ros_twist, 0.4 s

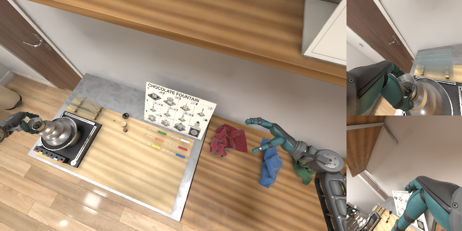R 357 -309 424, -1 94 -34, 100 1 1, 96, tips 15 -12 123, 21 106 124, 4 106 125, -13 107 122. L 442 681 294, -1 0 -100, -91 -42 1, 66, tips 15 -10 125, 24 -99 127, 6 -83 125, -10 -43 56. Base. Head 0 68. Camera 217 0 985, 37 0 -93, 0 -100 0

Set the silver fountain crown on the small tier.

right_twist: {linear: {x: 0.000, y: 0.000, z: 0.000}, angular: {x: 0.00, y: 0.00, z: 0.00}}
right_gripper: {position: 0.096}
right_thumb: {thumb_x: 0.000, thumb_y: 0.000, thumb_z: 0.000}
right_index: {index_x: 0.000, index_y: 0.000, index_z: 0.000}
right_middle: {middle_x: 0.000, middle_y: 0.000, middle_z: 0.000}
right_ring: {ring_x: 0.000, ring_y: 0.000, ring_z: 0.000}
left_twist: {linear: {x: -0.001, y: 0.000, z: -0.014}, angular: {x: 0.00, y: 0.00, z: 0.00}}
left_gripper: {position: 0.051}
left_thumb: {thumb_x: 0.000, thumb_y: 0.002, thumb_z: 0.001}
left_index: {index_x: 0.004, index_y: -0.003, index_z: -0.001}
left_middle: {middle_x: 0.000, middle_y: 0.000, middle_z: 0.000}
left_ring: {ring_x: 0.000, ring_y: 0.000, ring_z: 0.000}
cmd_vel: {linear: {x: 0.000, y: 0.000}, angular: {z: 0.000}}
head: {pan: 0.00, tilt: 0.00}
